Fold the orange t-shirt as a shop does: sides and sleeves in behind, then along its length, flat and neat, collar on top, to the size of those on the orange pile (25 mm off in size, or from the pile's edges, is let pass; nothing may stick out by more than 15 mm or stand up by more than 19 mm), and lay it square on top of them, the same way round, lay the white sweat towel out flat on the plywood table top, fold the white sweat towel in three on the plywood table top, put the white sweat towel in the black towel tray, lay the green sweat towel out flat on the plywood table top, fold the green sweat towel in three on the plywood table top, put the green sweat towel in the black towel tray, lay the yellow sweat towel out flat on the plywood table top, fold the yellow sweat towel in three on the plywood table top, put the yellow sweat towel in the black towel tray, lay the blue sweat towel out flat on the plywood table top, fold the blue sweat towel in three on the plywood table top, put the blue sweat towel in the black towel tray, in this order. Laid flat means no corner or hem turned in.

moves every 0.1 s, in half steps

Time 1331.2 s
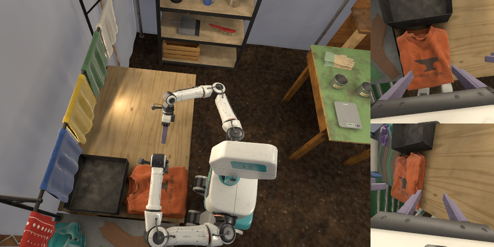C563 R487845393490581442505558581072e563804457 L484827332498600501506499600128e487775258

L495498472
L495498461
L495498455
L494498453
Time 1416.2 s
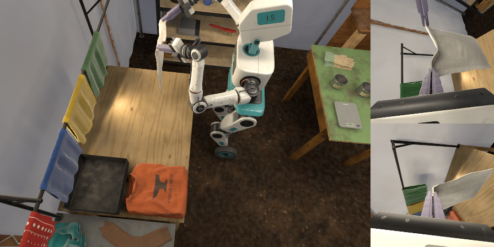C563 R480743527421544457550586497003e567754609 L477743479426544551550587497003e532784422

hold
hold
hold
hold
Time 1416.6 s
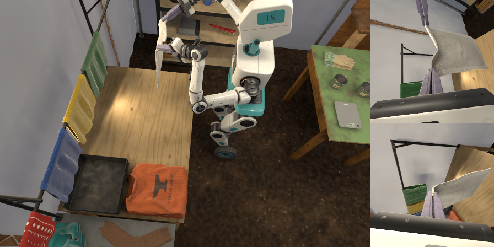C563 R480743527421544457550586497003e567754609 L477743479426544551550587497003e532784422

hold
hold
hold
hold
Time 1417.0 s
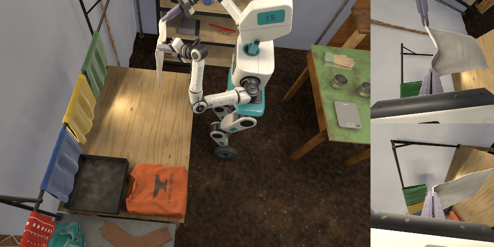C563 R480743527421544457550586497003e567754609 L477743479426544551550587497003e532784422

hold
hold
hold
hold
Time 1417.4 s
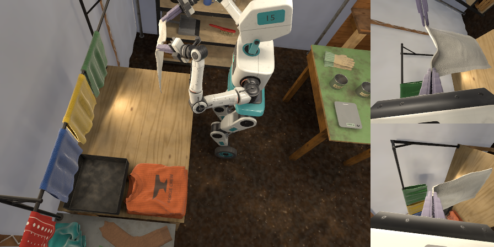C563 R480743527421544457550586497003e567754609 L477743479426544551550587497003e532784422

hold
hold
hold
hold
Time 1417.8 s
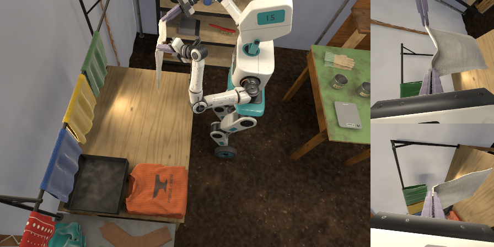C563 R480743527421544457550586497003e567754609 L477743479426544551550587497003e532784422

hold
hold
hold
hold
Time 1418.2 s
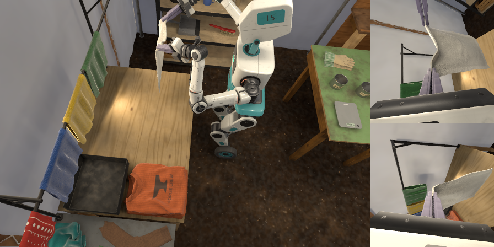C563 R480743527421544457550586497003e567754609 L477743479426544551550587497003e532784422

hold
hold
hold
R490502502500500500500 L490502502501500502500
R478506505501500502500 L477506503e504506488
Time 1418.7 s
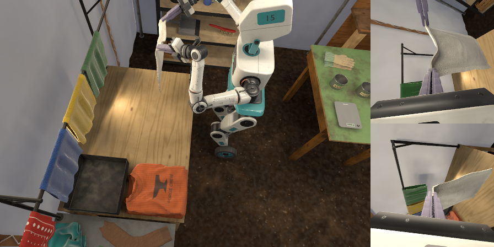C563 R479743527421544457550587497003e567754609 L477743479426544551549587497003e532785422

R470510506 L469510504501500502500e506500483
R467510505499500503500 L469510504499500503500e505504485
R465510505500500504500 L467510505500500504500e499510498
R464510508500500506500 L463510504501500504500
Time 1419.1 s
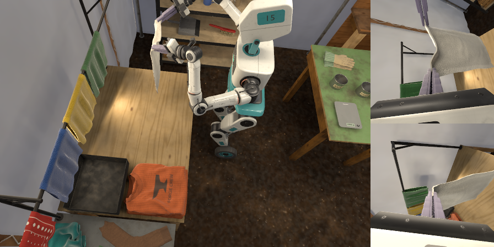C563 R472745528420542457548588498003e565756608 L470745480425542551547588497003e533786419

R462512507 L461512505501500504500
R457512506500500504500 L459512506500500504500
R457512506500502504500 L457512505500500504500
R456514509500502506500 L455514505501500504500
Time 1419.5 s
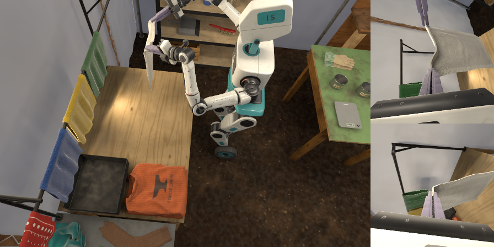C563 R464748529419540458545589497003e562759606 L461747481424540551545589497003e533788420

R454514508500500506500 L453514506502500506500
R451514507500500506500 L452514504500500506500
R451514507 L450514505500500506500
R450516505500500506500 L450516505500498506500
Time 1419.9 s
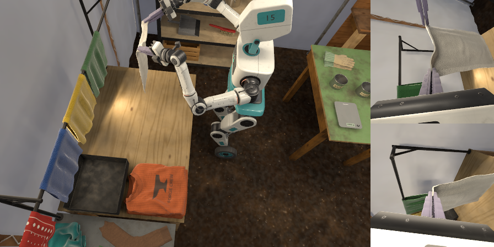C563 R453751531417537458542591498003e558762603 L450751482423537552541591497003e532790422

R450514505500500506500 L450516503500498506500
R450516505500500506500 L450516503500500506500e495510519
R450514505499502509500 L451516502500500506500
R450516505500502511500e486512482 L451516502501500508500
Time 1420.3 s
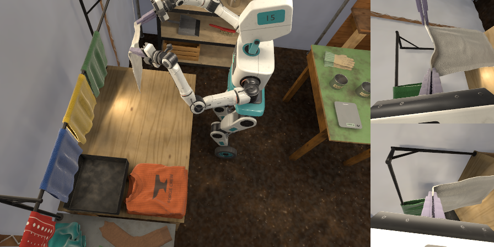C563 R442754532416533458537593498003e554766598 L439754483421533552537593497003e531792425

R450516505500500511500e485512480 L451514502502500510500
R452516504500500511500 L452514504501500513500
R452516504500500511500 L454516503501498513500
R454514503500500511500 L455516501502498510500
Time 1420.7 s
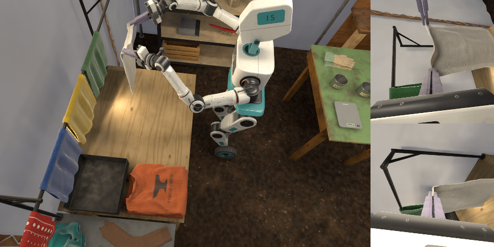C563 R431758533414527458531595498003e551769593 L429758484419527552530595498003e531794428

R458514502502500510500 L457514500502500510500
R460512503502502510500 L460512501499500509500
R460512503500502511500 L462512502499500509500
R462512502499500509500 L464510502501500508500
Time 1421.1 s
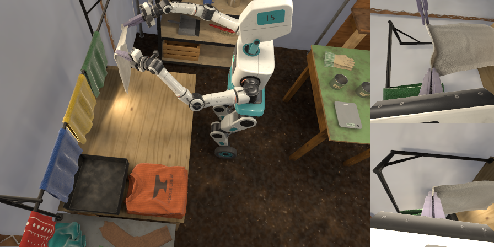C563 R422761533412521458524597499003e548773587 L420761484417522552524597498003e530794430

R467512503501500508500 L466512501501500508500
R468510502501500508500 L470510501501500508500
R471508503500500506500 L472510500501498508500
R475508502500502506500 L477508501500498506500
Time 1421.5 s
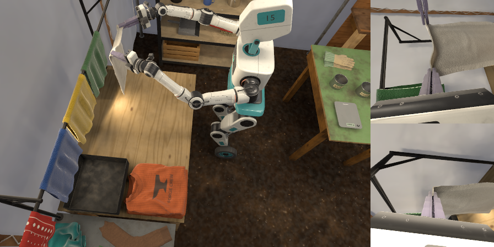C563 R415763534411517458519598499003e545775578 L413763484416516552519598499003e530794433

R486506502500502504500 L486506502
hold
hold
hold
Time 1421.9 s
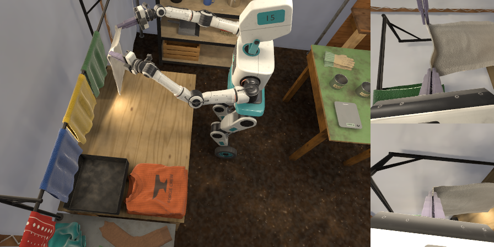C563 R414764534410516458518598499003e545776576 L411764484416516552518598499003e530793434

hold
R500498500
hold
L499500498
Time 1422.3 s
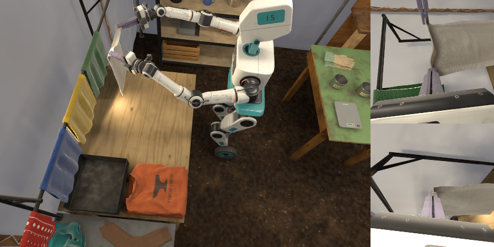C563 R414764534410516458518598499003e545775576 L411764484416516552518598499003e530793434

R500500500501500502500
L499498498
R500500500
hold
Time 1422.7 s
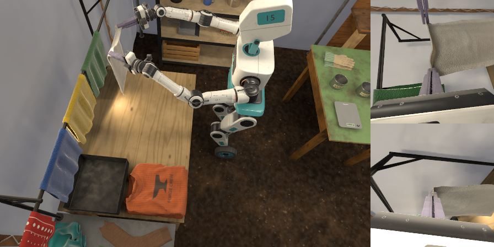C563 R414764534410515458517598499003e545776576 L411764484416516552518598499003e530793434

hold
hold
hold
hold
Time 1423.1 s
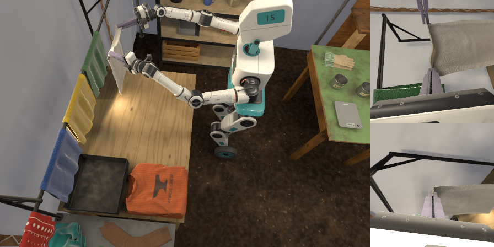C563 R414764534410515458517598499003e545776576 L411764484416516552518598499003e530793434

hold
hold
hold
hold
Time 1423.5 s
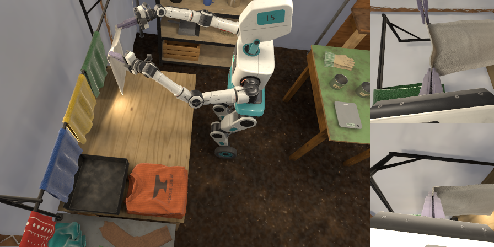C563 R414764534410515458517598499003e545776576 L411764484416516552518598499003e530793434

hold
hold
hold
hold
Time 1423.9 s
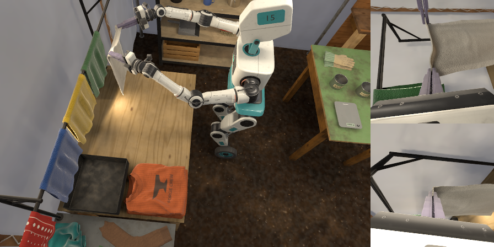C563 R414764534410515458517598499003e545776576 L411764484416516552518598499003e530793434

hold
hold
hold
hold
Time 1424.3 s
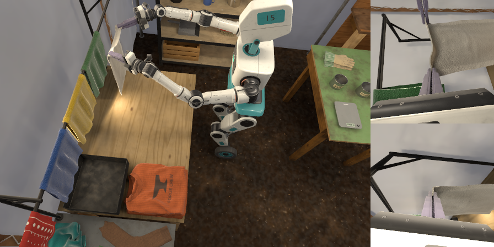C563 R414764534410515458517598499003e545776576 L411764484416516552518598499003e530793434

R509504501500500500500 L511508500
R517514500499500498500 L519516499499500498500
R522522500499498496500 L523520499499502496500
R525522498500498496500 L524520501500502496500
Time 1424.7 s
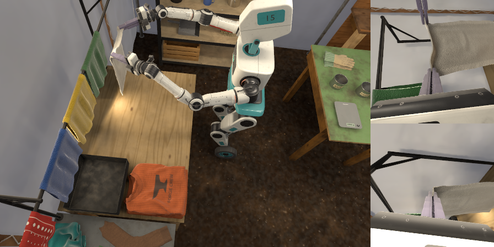C563 R417767534411517458519598499003e546778582 L414767484416517552519598499003e531797432

R525522498e514500546 L525522498
R527524498500500496500e512500540 L528524500501500497500
R529524497 L528524500500500496500e510532487
R529526497499498496500 L528526500499500496500e509532490
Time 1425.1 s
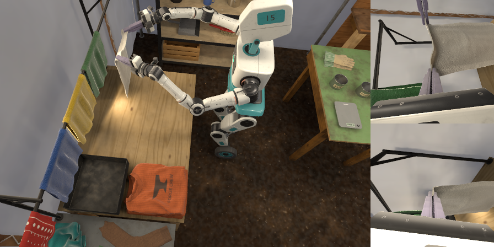C563 R422772533411519458522598499003e549779591 L420772484417519552522598499003e533804428

R530526499499498496500 L530526499499502496500
R530528499500500494500 L532528498500502494500
R532530498500500494500 L532530498500500494500
R533532497500500494500 L532532498500500494500
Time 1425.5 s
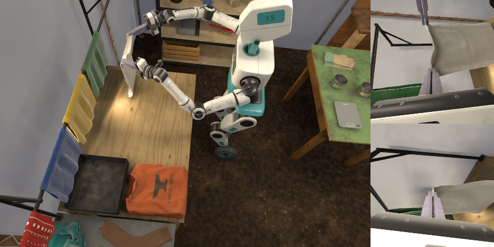C563 R429778533412522458526597498003e551781598 L426778483418523552526597498003e535810424

R534534499500500494500 L533534497500500494500
R533534497500500494500 L533534497500500494500
R535536497500498494500 L534536499500500494500
R536536498500498494500 L536536498500502494500
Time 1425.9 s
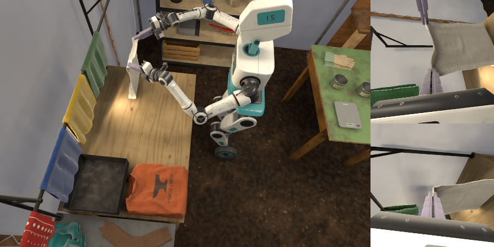C563 R437785532413526458530595498003e554784604 L434786483418527551530595498003e539816420

R538536498501500493500 L536538498500502494500
R538538498501500491500 L538538498499500492500
R538540498499500492500e515508522 L538540498499500492500e521528487
R538540498499500492500 L538540498499500492500
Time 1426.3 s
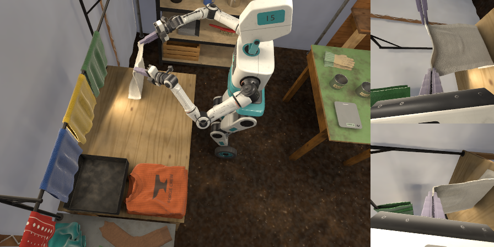C563 R445793532415531458535594498003e558787609 L442794482420531552535594498003e543822416

R542542496499500492500 L540542497499500492500
R542542496501500491500 L540540497501500491500
R540542499501500491500 L540542499501500491500
R540544497499498492500 L540544499499500492500
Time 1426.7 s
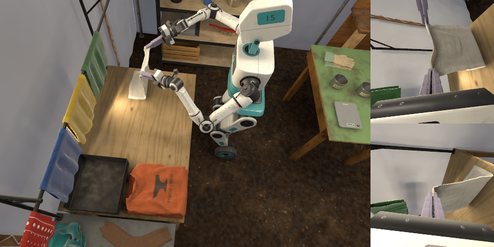C563 R454803532416535458540592498003e561791614 L451803482422535551540592498003e549828412

R542544498499498492500 L542544498499502492500
R544544497501500491500 L542544496499502492500
R542542498501500491500 L542544496499500492500
R542544496499500492500 L542544496501500491500e530524488
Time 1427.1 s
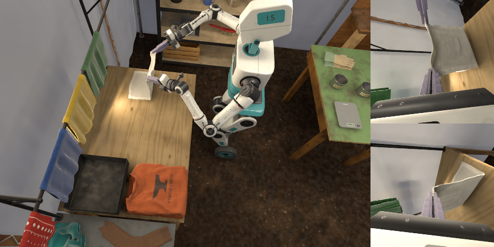C563 R463812531419540457545589497003e565795617 L460812481424540551545589497003e555832408

R542546498499500492500 L542544498501500491500
R542544498501500491500 L542544498499500492500
R542542498501500491500 L542544496499500492500
R544544497501500491500 L542544496498500490500
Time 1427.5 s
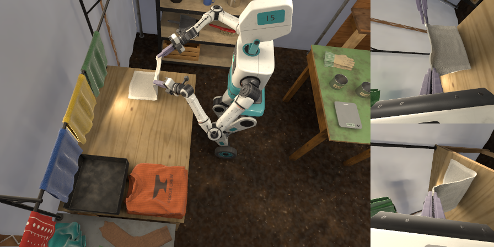C563 R472821531421544457550587497003e569799620 L469822481426544551550587497003e563837404

R542544498498500490500 L542544498498500490500
R542544498498500490500 L542542498499500492500
R542544496501498491500 L542542496501500491500
R542544496501500491500 L542542496501500491500
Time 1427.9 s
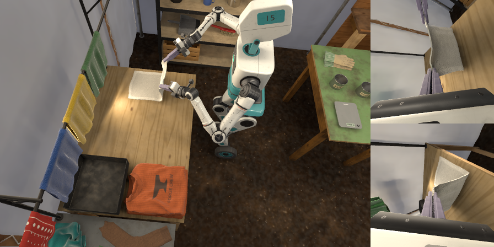C563 R482831530424549457555583497003e573803623 L478831480429549551555583497003e570840401

R542542496499500492500 L542542498499500492500
R540542499498500490500 L540542499499500492500e536512492
R540540499500500489500 L540542497499502492500e536512492
R540540497501500491500 L540542497499502492500
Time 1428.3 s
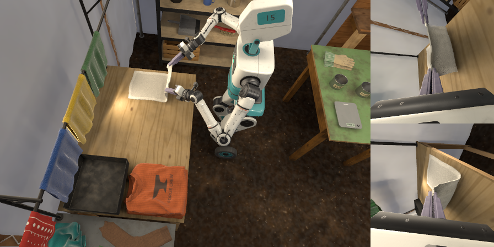C563 R491840530427553457560580496003e577806624 L487840479432553551560580496003e578843398

R540540497501500491500 L538540498500500489500
R538538498498500490500 L538538498500500489500
R536538498499500492500 L538538498499500492500
R537538496501498491500e510506504 L536538498499500492500
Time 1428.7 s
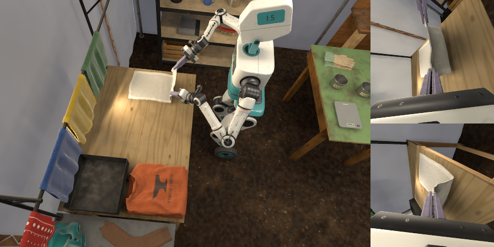C563 R499848529430557457565576496003e580809626 L496849479436557551565576496003e586844396

R536536498501500491500e510506504 L536536498499500492500
R536536498499500492500e513508506 L536536498499500492500
R536536498499500492500 L533534497499500492500
R533532497500500494500 L533532497500500494500
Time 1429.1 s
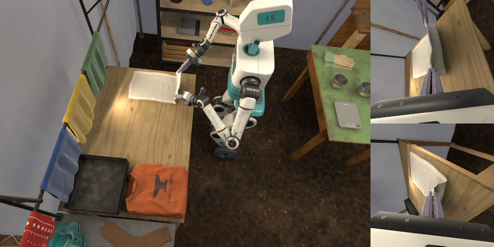C563 R507856529434561456569572496003e583811627 L504857479439561551569573496003e592845394

R532532498500500494500 L532532498500500494500
R532530498500500494500 L532532498499500492500
R531530496501500491500 L530530499499500492500
R529530497501500491500 L530528499501500491500
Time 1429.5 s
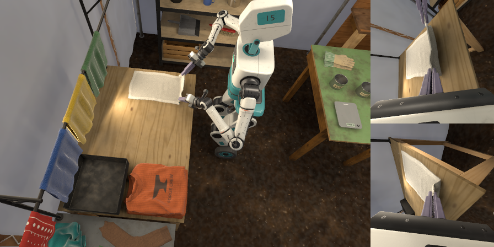C563 R514863528437564457573569496003e585814627 L510863478442564550572569495003e599844393

R528526500499500492500 L529528497501500491500
R526526500499500492500 L527526498499500492500
R525524498499500492500 L525524498499500492500
R525522498499500492500 L525524498499500492500
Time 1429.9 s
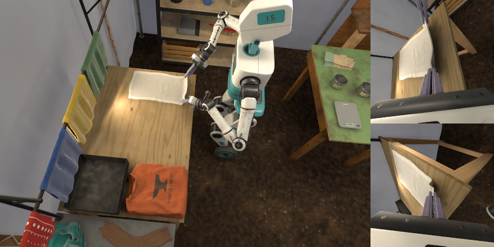C563 R519868528440567456576565495003e587816627 L516869478446567550576565495003e603844391

R523522499501500493500 L523522499500500494500
R521520498500500494500 L521518498500500494500
R512512497 L513512499
R504504500
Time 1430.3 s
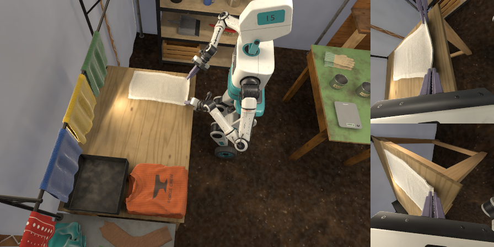C563 R523872528443569456579562495003e588817627 L520873477448569550578562495003e606843391

L500500500
hold
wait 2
R499498498502500499513 L498496501500500500513
R497496499 L499494503
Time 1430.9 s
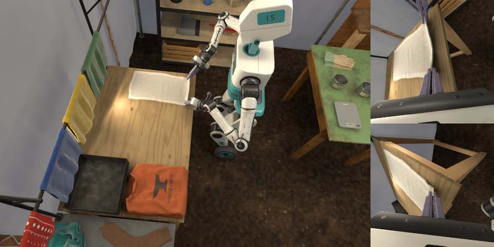C563 R523872528443570456579562495003e588817627 L520872478448569550578562495003e606843391

L499494503
hold
L500500500
hold
hold
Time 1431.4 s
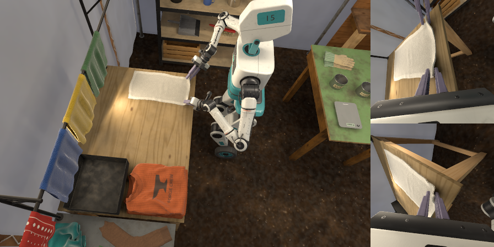C563 R523872528443570456579561496016e588817627 L520872478448569550578562495016e605843391

hold
hold
R508496499500500496505 L508498499500500494505
R516494498500500489511 L517494500497498488511
R519492499502500484500 L522490500496498484500
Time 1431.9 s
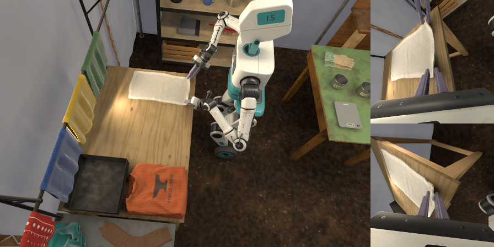C563 R525871528447573457582557496016e587815627 L523871478452573549582557495026e603843391

R519490499503502481515 L522490500494498481514
R518486497504502479500 L519488499493498477500
R519484499505504476504 L517486500492496475503
R517484500507504474500 L517484500492496475500
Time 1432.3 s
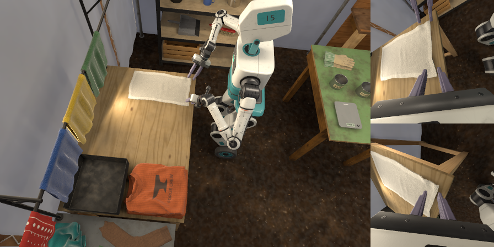C563 R530868527459582461590543495035e582812626 L527868478464582544590542495034e594844393

R514484498507502474503 L515482500490498476504
R510482498507502475500 L511482500490498476500
R508484499506504478500 L509482501491498478500
R506486500505502481500e472478485 L506484500493498481500e445484514
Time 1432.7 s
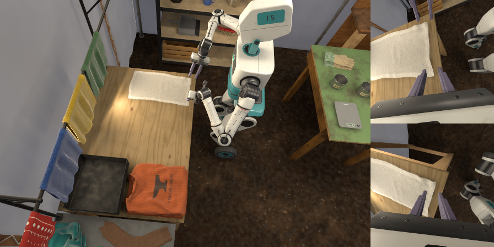C563 R532864527473590465596527495038e574808622 L529864478478590537596526494038e580844399

R504488500504502483500 L504488499494498485500e455480505
R502492499 L499494498496498491500e473486502
R500496500501500497503 L500498500499500496503
hold
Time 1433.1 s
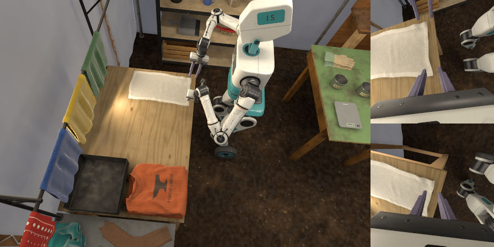C563 R532863527478592467598521495038e571805620 L529863477483592535598520494038e573841400

R500500500
hold
R500502500500500500503
hold
R500500500
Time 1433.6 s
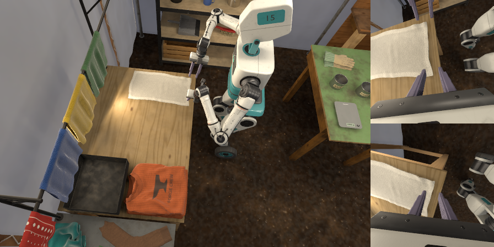C563 R532863527478592467598521495041e571805620 L529863477483592535598520494041e574841399

hold
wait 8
R496504501505502496500 L494504502495498498500
R491508506510502494497 L490508502490498496497e467488513
R490512508516502491500 L486510502484498493500e453478512
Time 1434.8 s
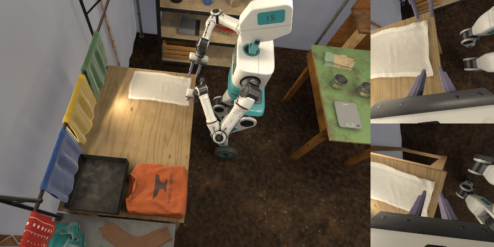C563 R531864528480594471598519495041e569805619 L528864478484594531598518494041e570840401

R490512508518504491500 L486512502483498494500e450472514
R490514506520504490500 L488514503480498493500e448472521
R490518506522504489500 L487518501477496492500e450472525
R491520504522504489500 L489520500477496492500e454474525
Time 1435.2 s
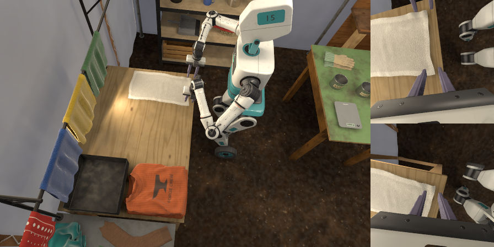C563 R529867529487598485599512495038e561803611 L525867478489598516599512494038e559834405

R493520503519504493500 L492520501481498495500e461476522
R494522502515502494500 L494522500486498497500e474482515
R494524502509500496500 L494524500490498497500e486488508
R496524500508500499500 L496522501493500499500e491492504
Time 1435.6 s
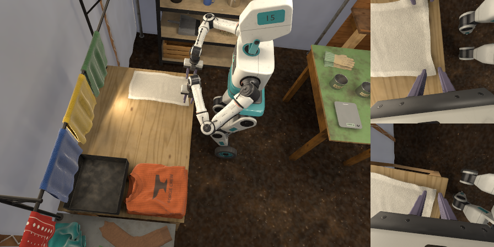C563 R528872530492600497600507494038e556804604 L524872478492600504600508495038e553830409

R497522499506500500500 L498520501495500498500e493492503
R500518500504500499500 L498518501497500499500e493492499
R500514500 L498514501498500501500e496492495
R500508500 L500508500
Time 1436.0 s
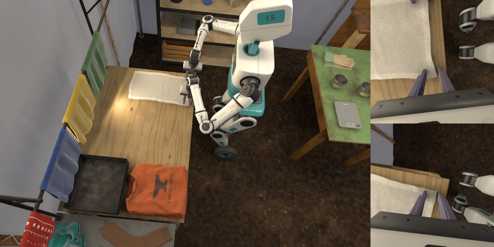C563 R527876530493600500600507494038e555805601 L523876478493600501600507494038e551829409

hold
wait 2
R500502500500500500495 L500502500500500500495
hold
hold
